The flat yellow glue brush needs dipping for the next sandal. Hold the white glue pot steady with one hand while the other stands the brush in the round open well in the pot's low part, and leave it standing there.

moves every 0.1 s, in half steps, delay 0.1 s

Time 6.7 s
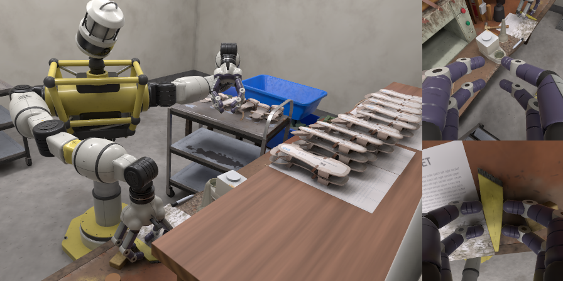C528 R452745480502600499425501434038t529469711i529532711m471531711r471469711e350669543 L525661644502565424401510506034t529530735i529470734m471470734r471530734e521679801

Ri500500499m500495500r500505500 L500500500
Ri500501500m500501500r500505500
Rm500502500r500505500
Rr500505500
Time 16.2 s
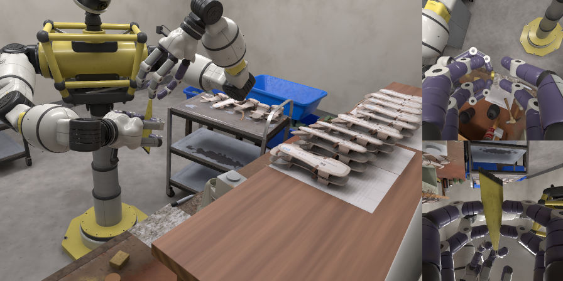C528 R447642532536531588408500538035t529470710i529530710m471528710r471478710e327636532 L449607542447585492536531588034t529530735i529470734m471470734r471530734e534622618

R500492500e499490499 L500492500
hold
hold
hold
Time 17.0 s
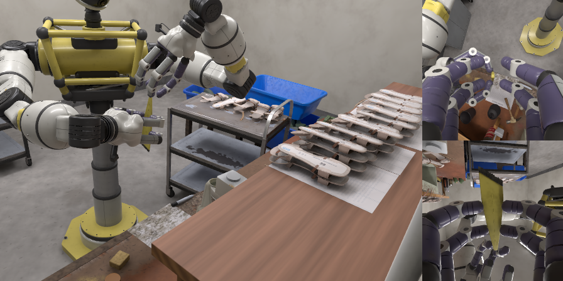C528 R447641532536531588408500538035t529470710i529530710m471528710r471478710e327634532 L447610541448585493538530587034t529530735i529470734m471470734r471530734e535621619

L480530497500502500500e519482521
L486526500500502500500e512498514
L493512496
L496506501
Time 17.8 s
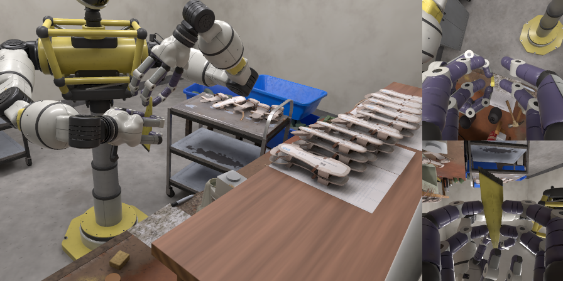C528 R447641532536531588408500538035t529470710i529530710m471528710r471478710e327634532 L444616541448585494539530587034t529530735i529470734m471470734r471530734e538619622

hold
Lt500495500i500504500m500504500r500496500
hold
Lt500495500i500504500m500504500r500495500
Lt500495500i500504500m500504500r500496500
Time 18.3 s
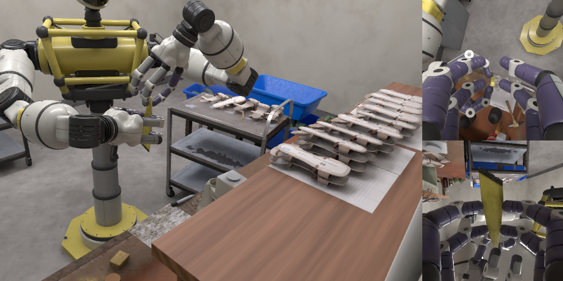C528 R447641532536531588408500538035t529470710i529530710m471528710r471478710e327634532 L444616541448585494539531587026t529525735i529473734m471473734r471527734e538619622

Lt500495500i500504500m500504500r500496500
Lt500495500i500504500m500504500r500495500
Lt500495500i500504500m500504500r500496500
Lt500495500i500504500m500504500r500495500
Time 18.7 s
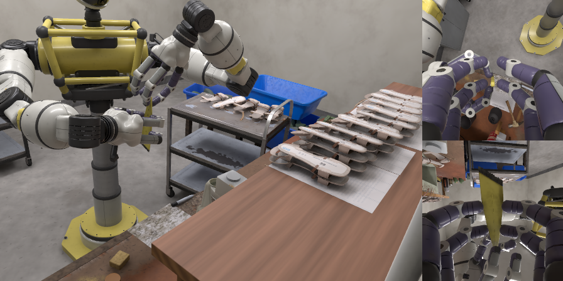C528 R447641532536531588408500538035t529470710i529530710m471528710r471478710e327634532 L444616541448585494539531587015t529519735i529478734m471478734r471521734e538619622

Lt500495500i500504500m500504500r500495500
Lt500495500i500505500m500505500r500495500
Lt500495500i500504500m500504500r500495500
Lt500495500i500505500m500505500r500501500
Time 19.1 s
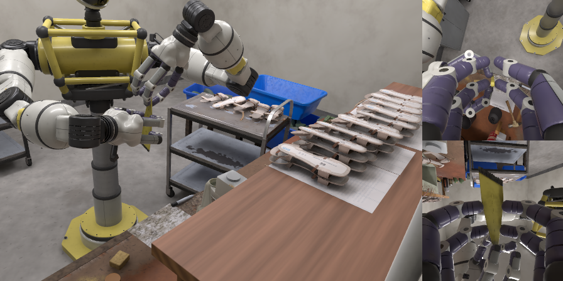C528 R447641532536531588408500538035t529470710i529530710m471528710r471478710e327634532 L444616541448585494539530587004t529513735i529483734m471483734r471516735e538619622

Lt500497500i500505500m500500501r500501500
Li500505500m500499500
Li500505500m500499500
Lt500496498i500504498m500506498r500495498
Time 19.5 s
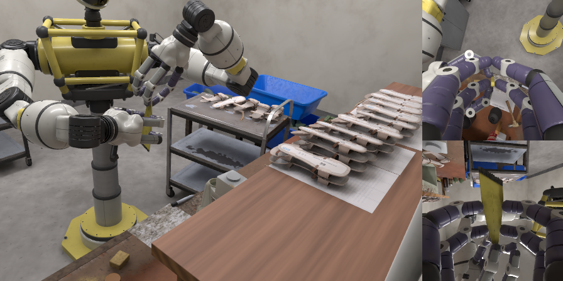C528 R447641532536531588408500538035t529470710i529530710m471528710r471478710e327634532 L444616541448585494539531587000t529509735i529487735m471485735r471517735e538619622

Lr500494498
Lm500506498
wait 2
Re493486493
Re487470487
Re487466487 Lt500497499
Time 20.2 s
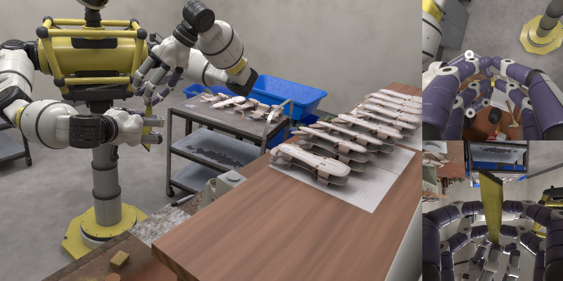C528 R447641532536531588407500538035t529470710i529530710m471528710r471478710e326631531 L444616541448585494539530587000t529509734i529487735m471485735r471516735e537620622

Re487472490
Re487468490
Re489468492 Lt500498499i500503499
Re490468493
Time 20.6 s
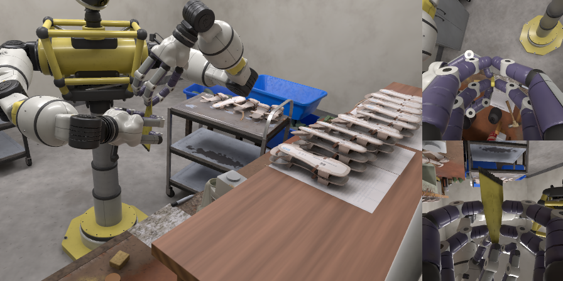C528 R447641532536531588407500538035t529470710i529530710m471528710r471478710e324625530 L444616541448585494539531587000t529509734i529487735m471485735r471516735e537620622

Re493466493
Re494464494 Le500498500
Re496464499
Re497462500
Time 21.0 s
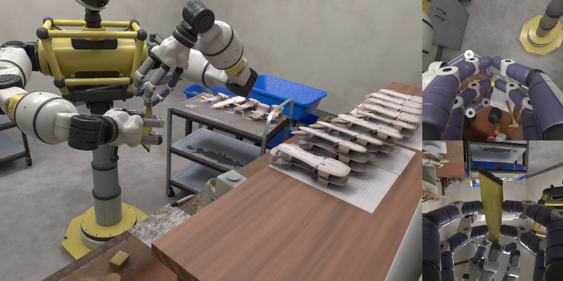C528 R447640532536530588408500538035t529470710i529530710m471528710r471478710e323619529 L444616540448585493539531587000t529509734i529487735m471485735r471516735e538619622

Re500458500
Re501448501
Rt500506497i500490495m500491496e503432503
Re506414506 L499498501
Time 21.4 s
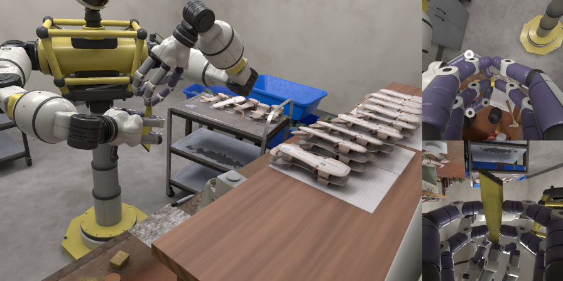C528 R447641532536531588407500538035t529470710i529530710m471528710r471478710e323616529 L444616541448585494539530587000t529509734i529487735m471486735r471517735e538620622

Rt500503499i500494498m500495499r500505498
R498498493t500501500i500499500m500499500r500501500 Li500502498
R498500493t500498500i500502500m500502500r500498500
R499500496t500496500i500505500m500504500r500496500 Lt500498499
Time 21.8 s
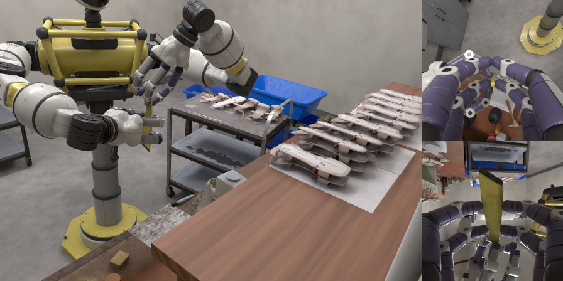C528 R447641531536531588408500538035t529470710i529530710m471528710r471478710e324609530 L443616541448585494539531587000t529509734i529486734m471486735r471516735e537620622

R499498496t500492501i500510508m500510502r500486501 Li500503499
R497496492t500490513i500514522m500515521r500480521
R493494482t500475523i500521519m500521520r500466524
R487490470t500467520i500529512m500532516r500468516
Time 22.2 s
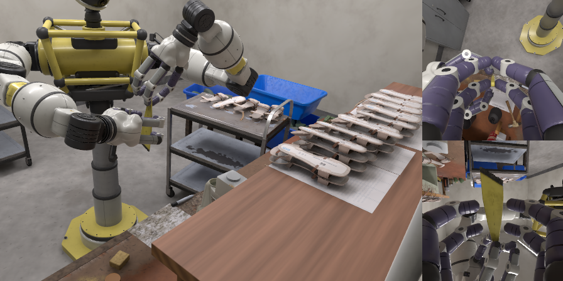C528 R446640529537531588408500538068t529454724i529548729m471546728r471453729e325608530 L444616541448585494539531587000t529509734i529486734m471486735r471516735e537620622

R488494463500504500500t500470510i500530505m500531506r500469505
R500508466500510500500t500481502m500523503e491500497
R514528480499518499500t500493500r500489501e453494479 L504504501501498499500
R525542500499526499500 L513510504504492499500
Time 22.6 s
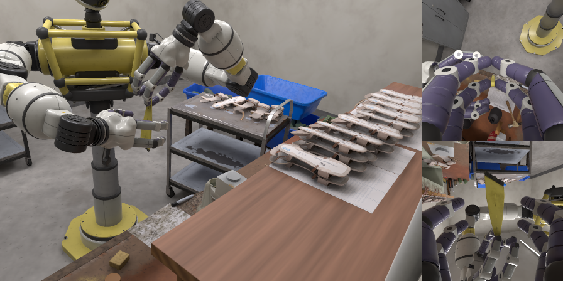C528 R446641522543531585411501545129t529423734i529577734m471577734r471423734e322609529 L444616541448585494539530587000t529509734i529486734m471486735r471516735e538619622

R531550517497532500500t500499500 L520514508506484500500
R536556526496536499500 L530522512508478500500
R537558531496538496500 L541528515511472500500
R537564536496540496500e396498475 L545532516513468501500
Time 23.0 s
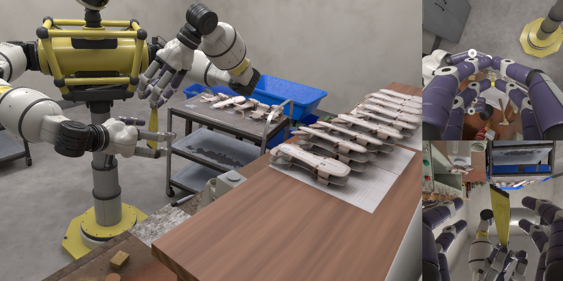C528 R455653527561532573423502563130t529422734i529578734m471578735r471422735e303608523 L450621543450586490524525594000t529509734i529486734m471486735r471516735e543621629

R537564539497540497500e412504481 L545532516513468501500
R539564543499540496500e423510487 L546532519511470500500
R540566548499540496500e440522490 L544530518511468500500
R540564548499540496500 L544530515513468501500
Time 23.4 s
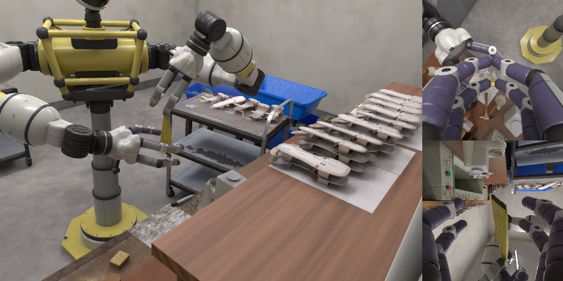C528 R465667535579531553443505582130t529422734i529578734m471578734r471422735e289611520 L460628546452587485500517599000t529509734i529486734m471486735r471516735e550624640

R539564549500538494500 L545532516513470501500
R539566552500538494500 L545532516513470501500
R540564553501538493500 L545530516510468501500
R542562555501536493500 L544530518510468501500
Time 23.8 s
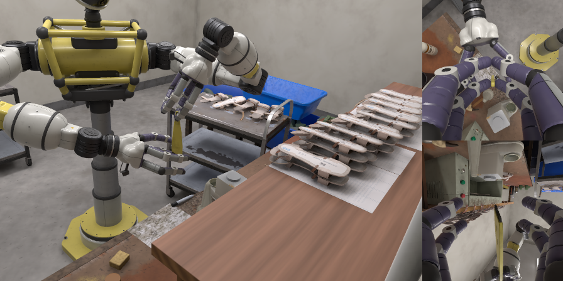C528 R475681544592528529468506594130t529422734i529578734m471578734r471422735e285624519 L469634549455588482476508597000t529509734i529486734m471486735r471516735e555627650

R543566553501536493500 L544528518510468501500
R545566555501536493500 L545530516510468504500e522498555
R543564556501536490500 L545530516510468504500
R545560555503536489500e542656549 L544528518509470503500
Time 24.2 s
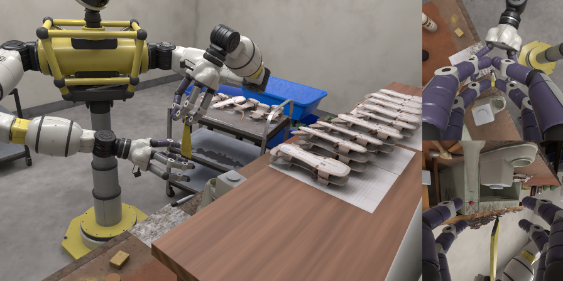C528 R484694554597524506493507600130t529422734i529578734m471578734r471422735e291649523 L479641553458588478454500589000t529509734i529486734m471486735r471516735e560627662

R546560556501536487500e555656564 L543528516509470503500
R549556556501538487500 L547530518509468506500
R547560557501538487500 L547530518509468506500
R549558556503538486500 L547530518507468504500
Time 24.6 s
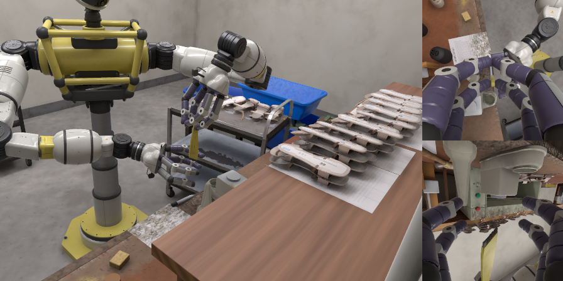C528 R495707564597517481518505598130t529422734i529578734m471578734r471422735e304678538 L489647556461588474434493575000t529509734i529486734m471486735r471516735e563628674

R550556557501538484500e580648630 L545530516507468504500
R555550556501538484500e587626640 L547530518507466504500
R557544553501538484500e590604646 L545528516507468507500
R553530543500530489500e577580633 L538524515506474506500
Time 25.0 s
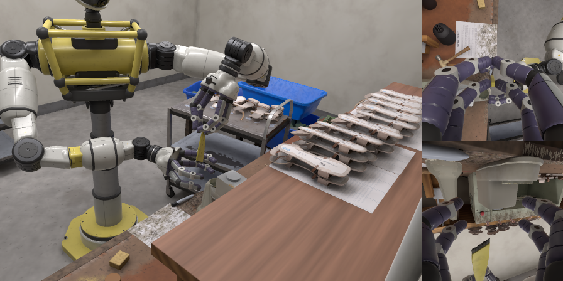C528 R506717574590508458542502591130t529422734i529578734m471578734r471422735e321704565 L498654559464588470419486556000t529509734i529486734m471486735r471516735e566629686

R547520535500520492500e562552602 L530520512504478504500
R529510517e536524557 L517512505
R510502507e514508522 L507504501500496500500
Re501500501 L500498500
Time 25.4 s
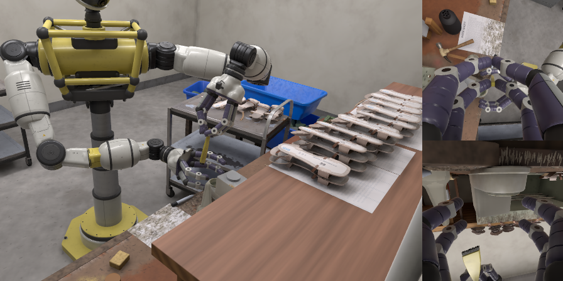C528 R512720578586505450550500586130t529422734i529578734m471578734r471422735e329710579 L503656561465588468414483547000t529509734i529486734m471486735r471516735e566629691

hold
R500500500500500500500
hold
R500500500
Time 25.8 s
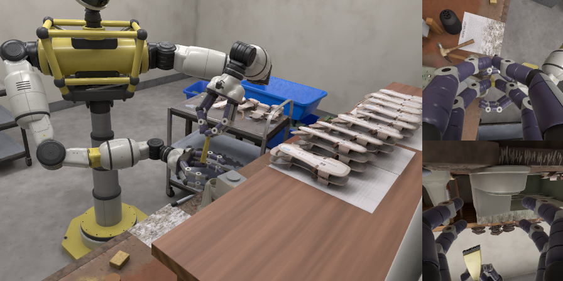C528 R512720578586505450550500586130t529422734i529578734m471578734r471422735e329710578 L503656561465588468414483548000t529509734i529486734m471486735r471516735e566629691

hold
hold
hold
R527506490 L514504505503500500500
R552514478 L530508512504500501500
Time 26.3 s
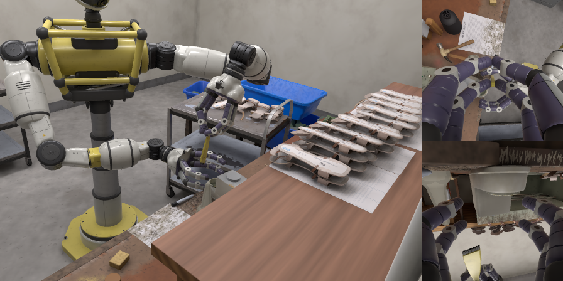C528 R514720577586505450550500586130t529422734i529578734m471578734r471422735e331710579 L503656561466588468414483547000t529509734i529486734m471486735r471516735e566629691

R563514467 L547516515506500503500
R556512465 L553522518509500503500
R543506467e537474502 L550530515509500503500
R535504470 L548538511507500501500
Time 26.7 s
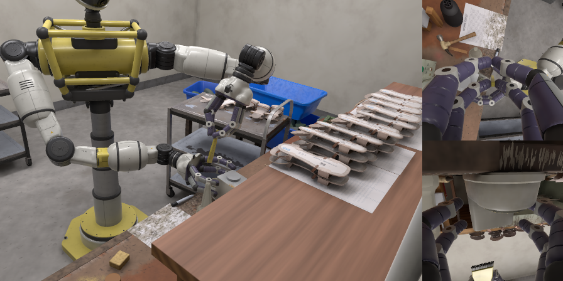C528 R526723570586504450551500586130t529422734i529578734m471578734r471422735e340706583 L513661565463589473414479547000t529509734i529486734m471486735r471516735e567629695

R525502477 L543546505507500501500
R515502484 L531548500508500500500
R506500491 L517532497506500500500
hold
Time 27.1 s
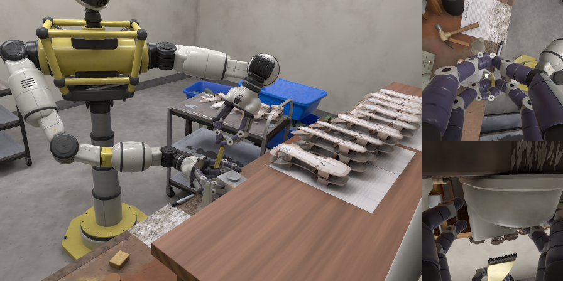C528 R530723566586505450550500586130t529422734i529578734m471578734r471422735e343703583 L520670565461589478415475546000t529509734i529486734m471486735r471516735e566631696

R500498500
hold
hold
hold
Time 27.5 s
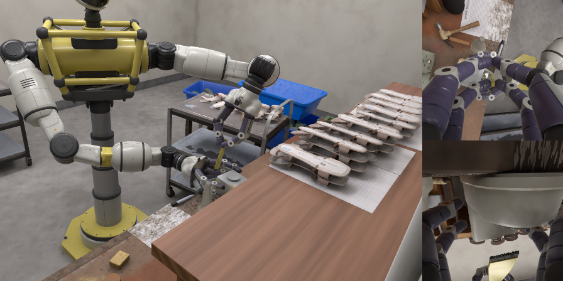C528 R530723566586505450550500586130t529422734i529578734m471578734r471422735e343703583 L521670565462590477415475546000t529509734i529486734m471486735r471516735e566631696

R500500500t500509500i500491500m500492500r500508500 L507524496503500500500
Rt500513500i500487500m500488500r500512500 L513548490507500501500
Ri500488500m500488500r500512500 L511556486
Rt500501500i500496500m500496500r500504500 L507542487504500501500
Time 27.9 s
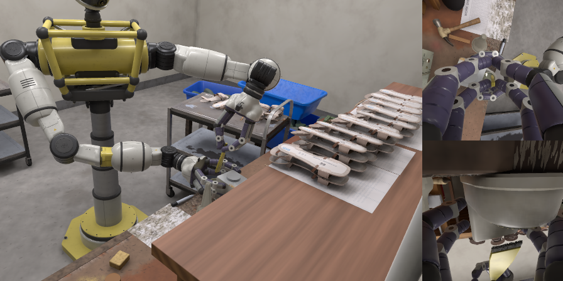C528 R530723566586505450550500586110t529433735i529568734m471568734r471432735e343703583 L522678564461590481415473545000t529509734i529486734m471486735r471516735e566634693

Rt500503500i500491500m500492500r500508500 L501520493503500500500
Rt500509499i500484499m500486499r500515499
Rt500510499i500483499m500485499r500517499
Ri500485499 L500498503
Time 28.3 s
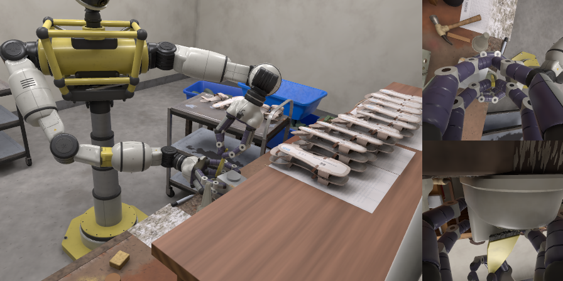C528 R530723567586505450550500586107t529433734i529566734m471565735r471432735e344703583 L523680563461590482415472545000t529509734i529486734m471486735r471516735e566635691

hold
L500500500
hold
hold
L499516499501500499500
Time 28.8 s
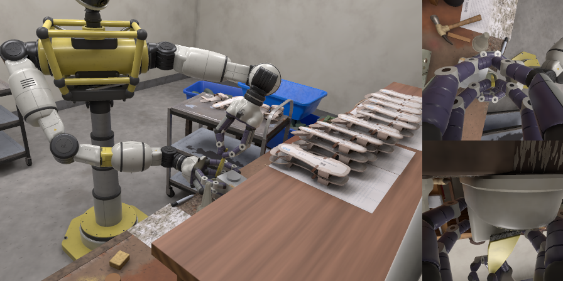C528 R530723566586505450550500586107t529433734i529566734m471565735r471433735e343703583 L523680563461590482415472545000t529509734i529486734m471486735r471516735e566635692

L497534497504500499500
L496546496504500499500
L496546496504502499500
L493542496504502499500
